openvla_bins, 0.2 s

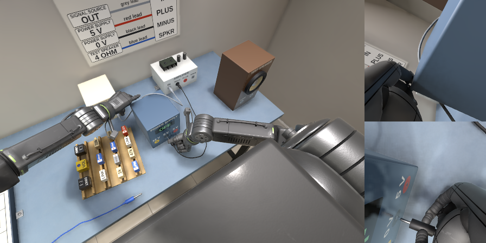R -48 88 690, -88 30 37, 45 27 85, 2, tips 14 27 90, 15 47 92, 6 38 53, -9 36 47, -18 35 43. L -205 -67 694, 4 -1 100, -66 75 4, 60, tips 13 11 103, 12 -88 104, 5 -37 62, -8 -34 56, -18 -33 50. Base. Head -32 57. Camera 1466, 0 -54 -84

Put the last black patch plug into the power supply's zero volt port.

126 127 129 128 128 128 0 128 128 128 128 128 128 128 128 128 128 128 128 128 128 128 128 128 128 128 128 128 191 128 128 128 128 128 128 128 128 128 128 128 128 128 128 128 128 128 128 128 128
